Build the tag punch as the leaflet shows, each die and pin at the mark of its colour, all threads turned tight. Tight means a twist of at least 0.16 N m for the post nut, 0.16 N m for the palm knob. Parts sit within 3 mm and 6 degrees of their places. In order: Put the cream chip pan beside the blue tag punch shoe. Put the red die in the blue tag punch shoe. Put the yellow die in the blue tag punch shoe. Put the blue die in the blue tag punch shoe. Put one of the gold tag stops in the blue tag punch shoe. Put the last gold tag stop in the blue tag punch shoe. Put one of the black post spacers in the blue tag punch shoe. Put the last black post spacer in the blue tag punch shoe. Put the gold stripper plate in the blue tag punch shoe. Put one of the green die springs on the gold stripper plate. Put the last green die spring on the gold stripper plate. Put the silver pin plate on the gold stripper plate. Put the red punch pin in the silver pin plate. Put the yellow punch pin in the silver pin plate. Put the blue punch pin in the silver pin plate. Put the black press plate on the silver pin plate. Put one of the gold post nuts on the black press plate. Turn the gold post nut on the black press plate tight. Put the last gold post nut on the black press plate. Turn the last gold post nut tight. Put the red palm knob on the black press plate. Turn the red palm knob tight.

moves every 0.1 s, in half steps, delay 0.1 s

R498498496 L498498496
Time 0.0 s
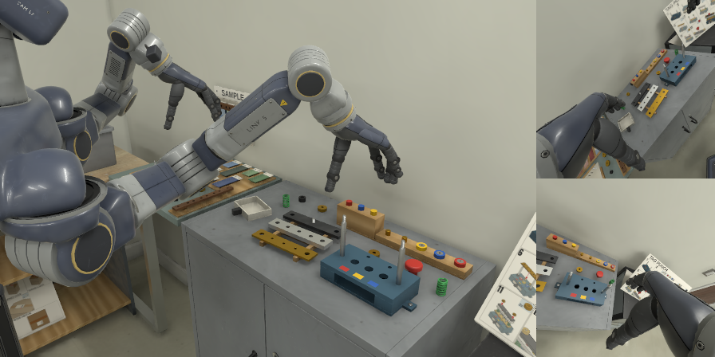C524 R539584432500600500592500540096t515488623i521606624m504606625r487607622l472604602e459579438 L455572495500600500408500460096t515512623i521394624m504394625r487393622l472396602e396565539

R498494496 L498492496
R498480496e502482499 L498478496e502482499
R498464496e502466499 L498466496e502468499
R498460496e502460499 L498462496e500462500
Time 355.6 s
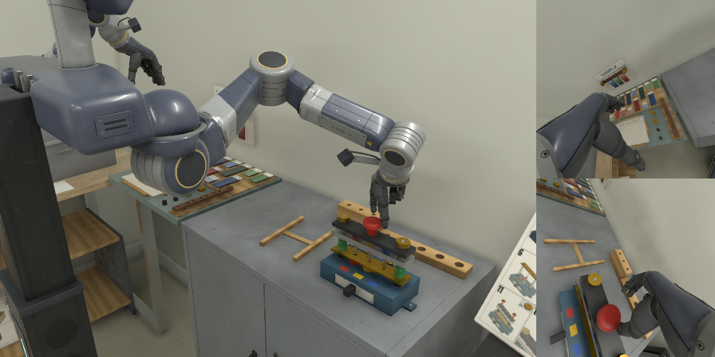C524 R559621466500600500513500599055t507511624i524582626m507581625r490540566l478539559e499544476 L412563560500600499445499416096t515512623i521394624m504394625r487393622l472396602e338560554

R470500491t511498500e488492507
R469500501t510501500
R473500510t507504500
R482500517t504506500
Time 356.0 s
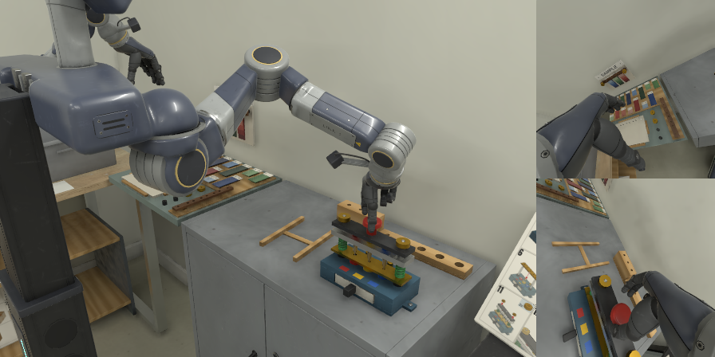C524 R554621464500600500513500599061t516505624i524582626m507581625r490540566l478539559e497542477 L412563560500600499445500416096t515512623i521394624m504394625r487393622l472396602e338560554

R488500520t501506500
R495500521t499506500
R501500522t497507500
R509500522t496507500
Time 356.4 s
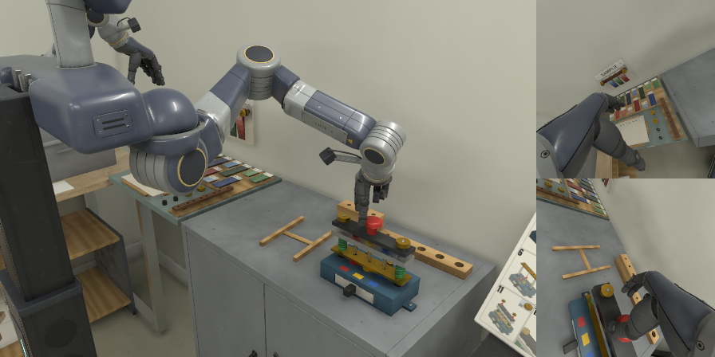C524 R551621469500600500513500599058t521509624i524582626m507581625r490540566l478539559e493542479 L412563560500600499445499416096t515512623i521394624m504394625r487393622l472396602e338560554

R518500517t494506500
R525500509t493505500
R530500502t490503500e517500489
R529502491t490500500
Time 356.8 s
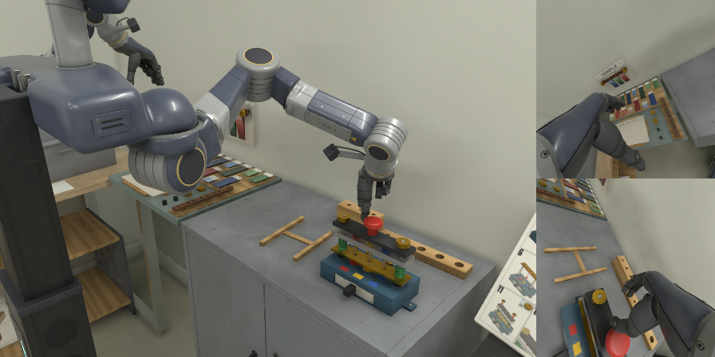C524 R554621474500600500513500599049t520518624i524582626m507581625r490540566l478539559e493543480 L412564560500600499445500416096t515512623i521394624m504394625r487393622l472396602e338560554

R528502481t491497500
R520502474t493493500
R514500470t496492500
R504500469t500491500
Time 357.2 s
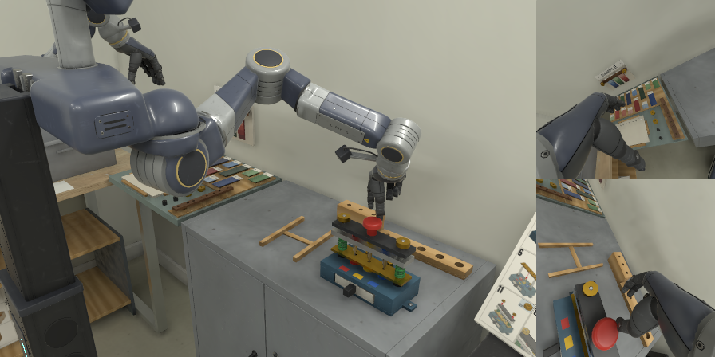C524 R560621471500600500513500599048t510519624i524582626m507581625r490540566l478539559e497544477 L412563560500600499445500416096t515512623i521394624m504394625r487393622l472396602e338560554

R495500469t502492501
R488500473t504492501
R482500475t507492501
R475500482t509495500
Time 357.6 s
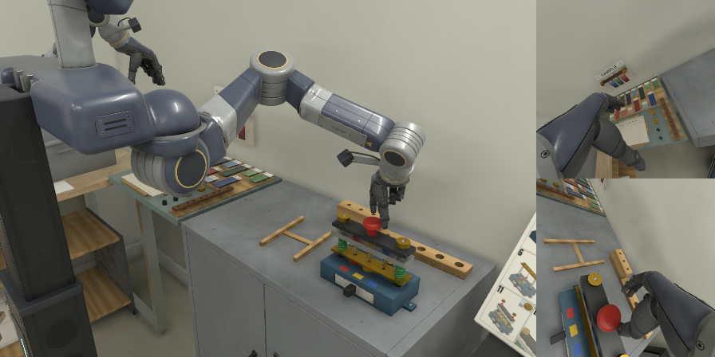C524 R559621466500600500513500599055t507511624i524582626m507581625r490540566l478539559e499544476 L412563560500600499445499416096t515512623i521394624m504394625r487393622l472396602e338560554

R470500491t511498500
R471500502t509501500e483488507
R473500510t507504500
R481500515t504506500
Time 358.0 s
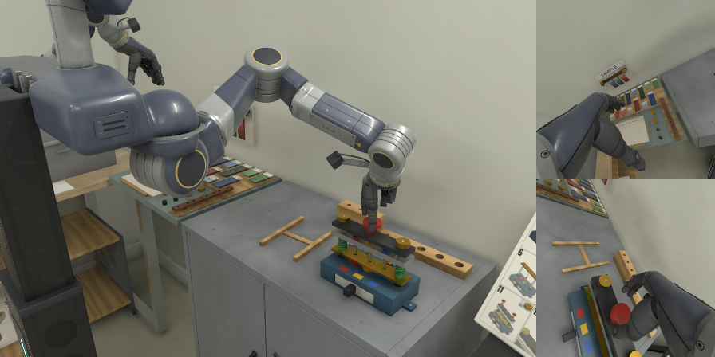C524 R553621465500600500513500599061t517505624i524582626m507581625r490540566l478539559e497542477 L412563560500600499445500416096t515512623i521394624m504394625r487393622l472396602e338560554

R487498518t501506500
R494498510t499506500
Rt498506500
R501500497t497506500
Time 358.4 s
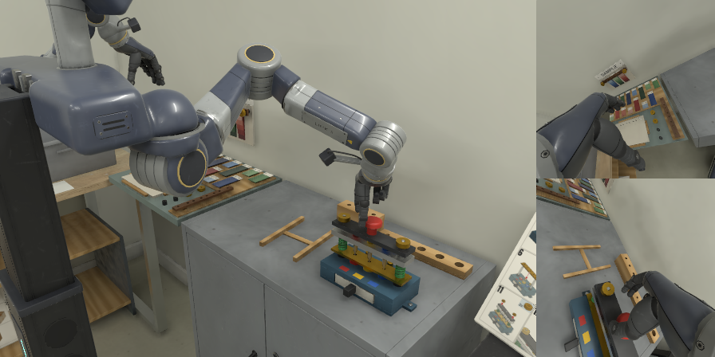C524 R551621468500600500513500599057t520510624i524582626m507581625r490540566l478539559e493541479 L412563560500600499445499416096t515512623i521394624m504394625r487393622l472396602e338560554

Rt496506500
R501500502t495505500
R501500511t494505500
R506500520t494506500
R512500523
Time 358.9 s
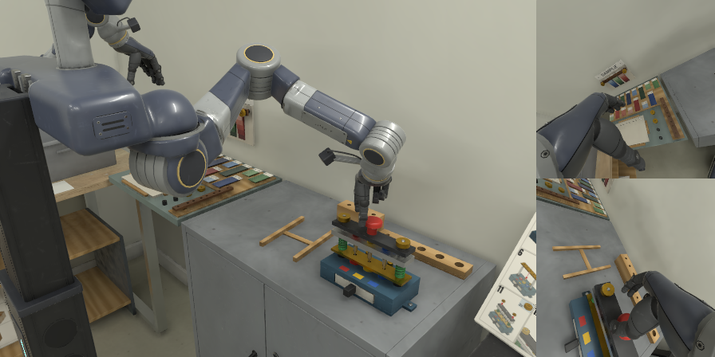C524 R551621469500600500513500599056t519510624i524582626m507581625r490540566l478539559e493542479 L412563560500600499445500416096t515512623i521394624m504394625r487393622l472396602e338560554

R519500519t492506500
R528502510
R532502501t489502499
R528502490t491498499e521502489
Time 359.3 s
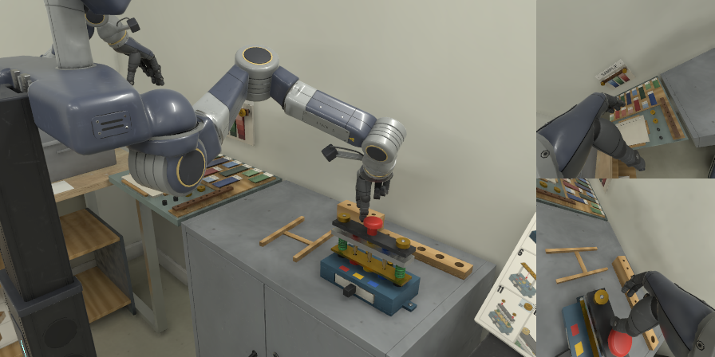C524 R554621474500600500513500599048t518518625i524582626m507581625r490540566l478539559e493543480 L412564560500600499445500416096t515512623i521394624m504394625r487393622l472396602e338560554

R525500480t493495499
R519500476t496493500
R511500474t499492500
R504500473t502492501
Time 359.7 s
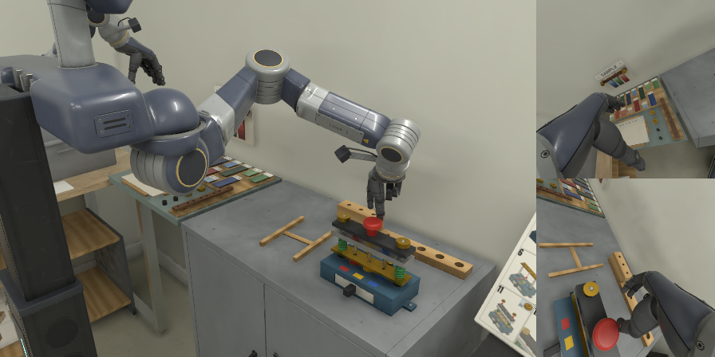C524 R559621472500600500513500599048t509519623i524582626m507581625r490540566l478539559e497544477 L412563560500600499445500416096t515512623i521394624m504394625r487393622l472396602e338560554

R497500472t504493501
R489500474t506494501
R481500476t508494501
R475500484t509495500
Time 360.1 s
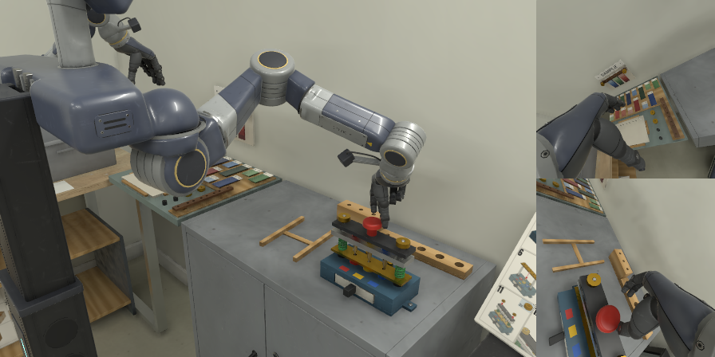C524 R560621466500600500513500599054t507513624i524582626m507581625r490540566l478539559e499544476 L412563560500600499445499416096t515512623i521394624m504394625r487393622l472396602e338560554

R471500493t511498500e487490505
R470498502t508502500
R473498510t506504500
R482500517t504506500
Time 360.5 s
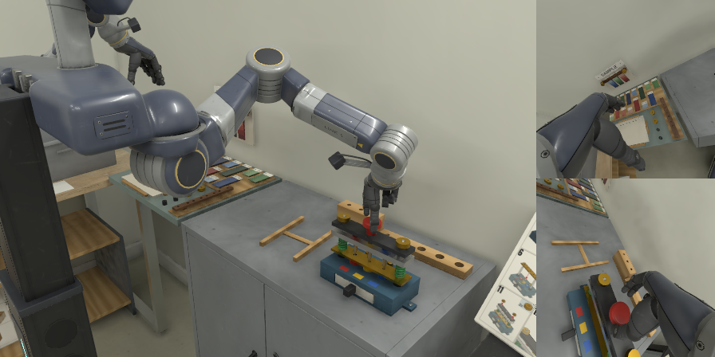C524 R555621464500600500513500599061t515506624i524582626m507581625r490540566l478539559e497542477 L412563560500600499445500416096t515512623i521394624m504394625r487393622l472396602e338560554

R488500520t501506500
R494500523t499506500
R501500524t497506500
R510500519t496507500
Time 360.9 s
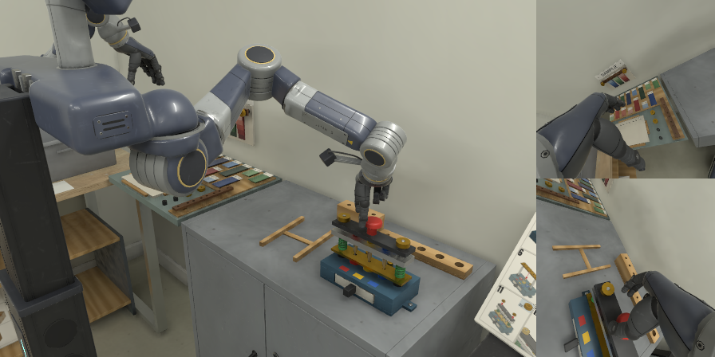C524 R551621469500600500513500599058t520509624i524582626m507581625r490540566l478539559e493542479 L412563560500600499445500416096t515512623i521394624m504394625r487393622l472396602e338560554

R518500517t495507500
R524500512t493506500e511502494
R530500502t490504500e518502491
R531500490t490501500e521506489
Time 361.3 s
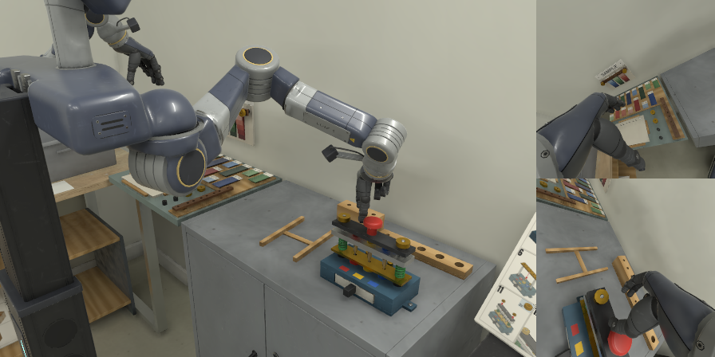C524 R553621473499600500513500599053t523514624i524582626m507581625r490540566l478539559e493543479 L412563560500600499445500416096t515512623i521394624m504394625r487393622l472396602e338560554

R526502482t491497500e521508489
R520502474t492494500e521506489
R514502467t495492500
R504500469t499491500
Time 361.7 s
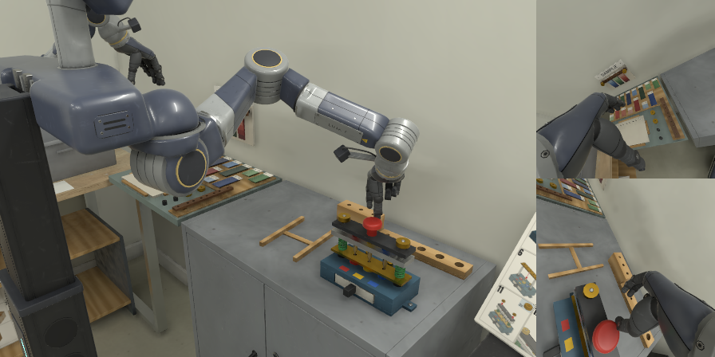C524 R559621472500600500513500599047t511520624i524582626m507581625r490540566l478539559e497544477 L412563560500600499445499416096t515512623i521394624m504394625r487393622l472396602e338560554

R496500471t501491500
R488500473t504492501
R481500476t506493501
R475500484t509494501
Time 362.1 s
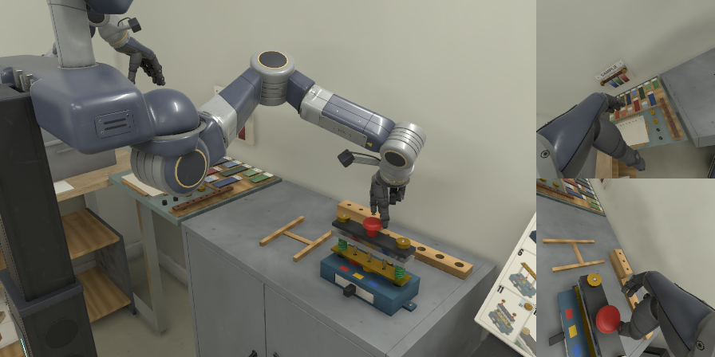C524 R560621466500600500513500599053t506513624i524582626m507581625r490540566l478539559e499544476 L412563560500600499445499416096t515512623i521394624m504394625r487393622l472396602e338560554

R470500491t511497501
R471500502t510501500
R476500510t507504500e481490508
R481498515t504506500
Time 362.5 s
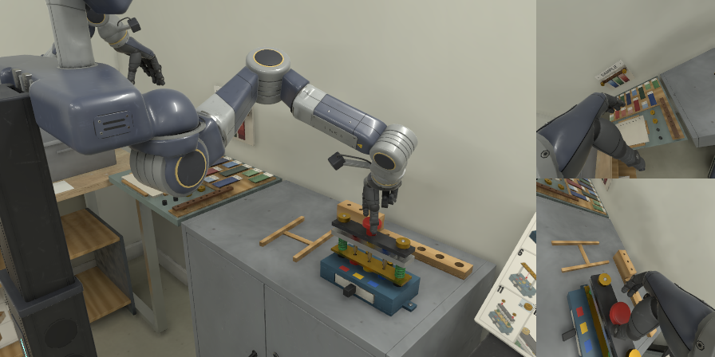C524 R554621464500600500513500599061t515505624i524582626m507581625r490540566l478539559e497543477 L412563560500600499445500416096t515512623i521394624m504394625r487393622l472396602e338560554

R485498519t502506500
R496500522t500507500
R503500523t498506500
R510500519t496507500
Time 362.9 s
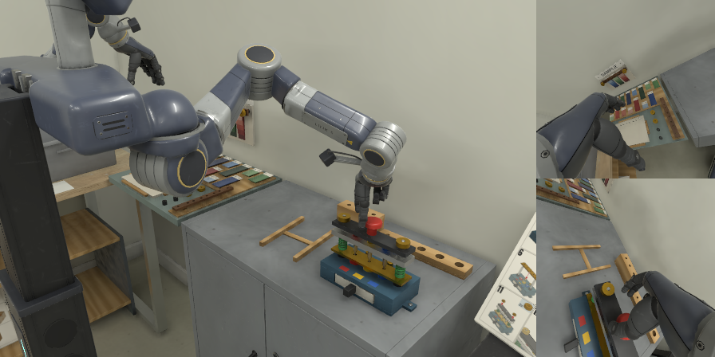C524 R551621469500600500513500599058t521509624i524582626m507581625r490540566l478539559e493542479 L412563560500600499445500416096t515512623i521394624m504394625r487393622l472396602e338560554

R518500517t494507500
R524500512t492506500
R530502502t489504500
R528502490t490500500e521504489
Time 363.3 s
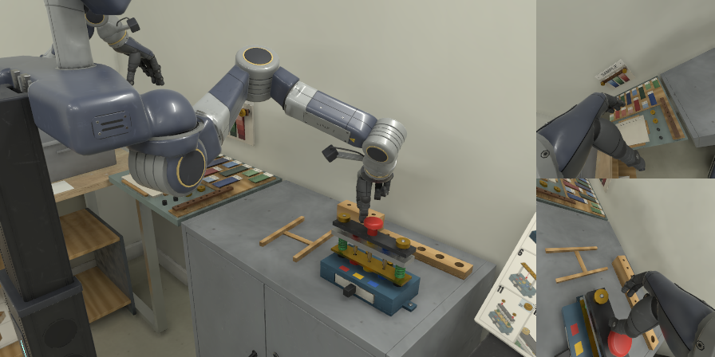C524 R554621474500600500513500599050t521516624i524582626m507581625r490540566l478539559e493543480 L412563560500600499445500416096t515512623i521394624m504394625r487393622l472396602e338560554

R525502480t491496500e524500485
R522502473t493493500
R514502470t496492500
R504500469t499491500
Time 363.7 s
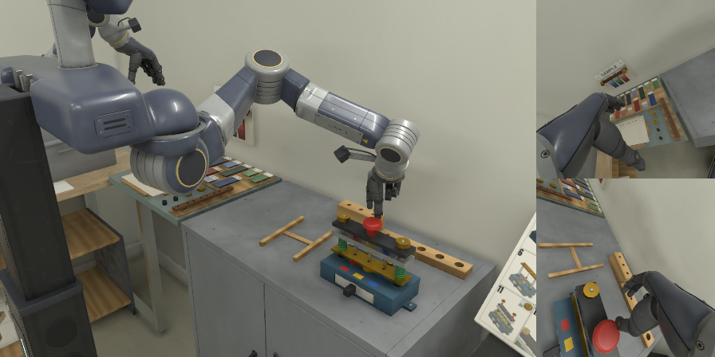C524 R559621473500600500513500599046t512520624i524582626m507581625r490540566l478539559e497544477 L412564560500600499445499416096t515512623i521394624m504394625r487393622l472396602e338560554

R496500471t502492500
R487500471t505491500
R483500473t507493500
R492500472t509494500
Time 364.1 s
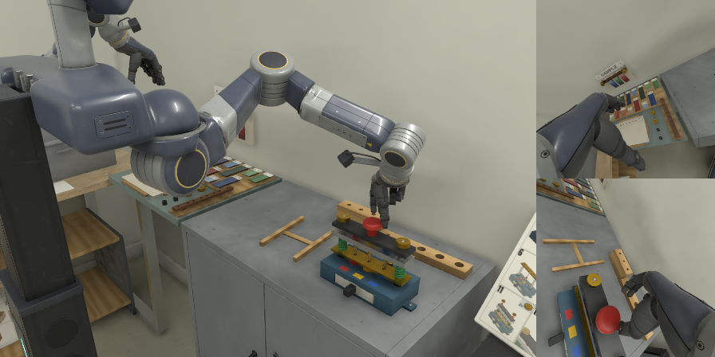C524 R560621467500600500513500599053t506514624i524582626m507581625r490540566l478539559e499544476 L412563560500600499445499416096t515512623i521394624m504394625r487393622l472396602e338560554

R500500470t511497501
R487500475t505501501
R469500485t500504501e488488504
R476498492
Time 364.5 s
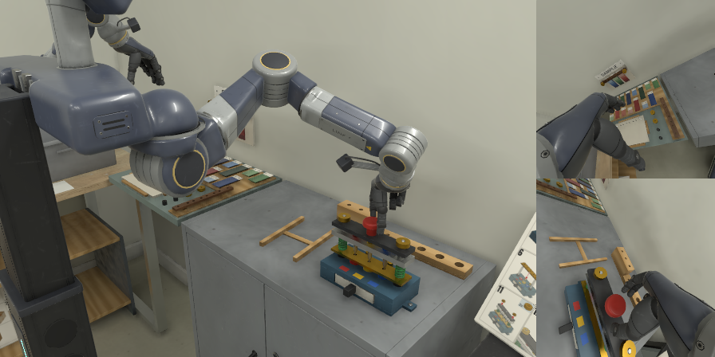C524 R558622461500600500513500599059t517508624i524582626m507581625r490540566l478539559e501544475 L412563560500600499445500416096t515512623i521394624m504394625r487393622l472396602e338560554

R489498497
hold
R500500496
hold
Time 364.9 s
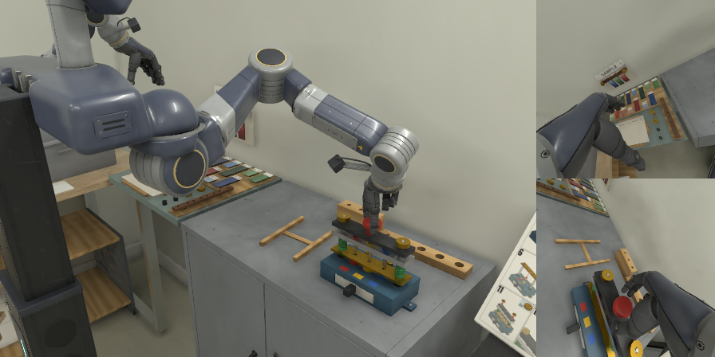C524 R554621461500600500513500599055t515512625i524582626m507581625r490540566l478539559e499543475 L412563560500600499445500416096t515512623i521394624m504394625r487393622l472396602e338560554

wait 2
Rt500502500i500498500m500498500
R498498496t500504500
Rt500502500i500497500m500497500
Rt500504500i500495500m500495500
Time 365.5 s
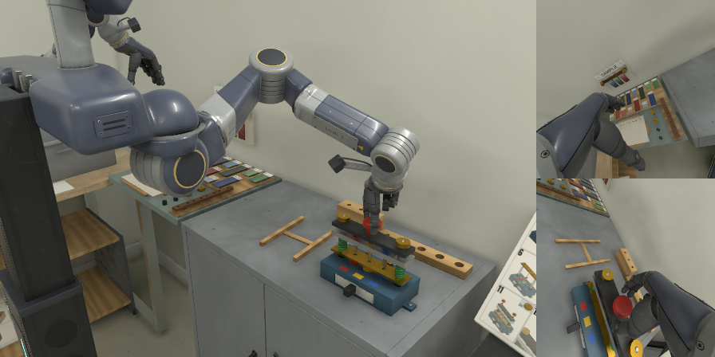C524 R554621460500600500513500599052t515513625i524580626m506580625r490540566l478539559e499543475 L412563560500600499445500416096t515512623i521394624m504394625r487393622l472396602e338560554

Rt500504500i500495500m500495500
Rt500504500i500495500m500495500
Rt500505500i500494500m500495500
Rt500504500i500494500m500495500
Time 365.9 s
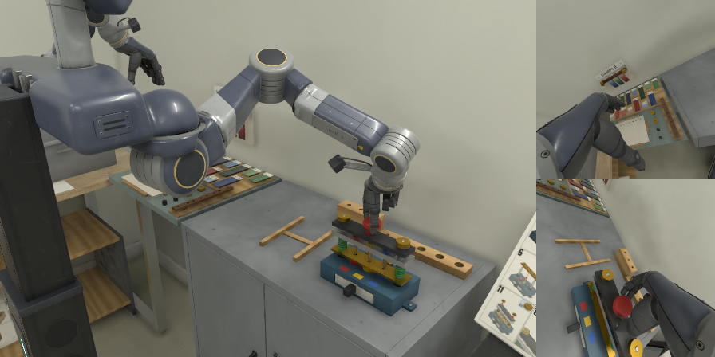C524 R554621460500600500513500599042t515518625i524575626m506575625r490540566l478539559e499543475 L412563560500600499445500416096t515512623i521394624m504394625r487393622l472396602e338560554

Rt500505500i500494500m500495500
Rt500503499i499498499m500499499
Rt500511498i499495499m500496499r500500499l501500499
Rt501519495i499491498m500492497r500500497l501500497
Rt502522494i499489497m499490496
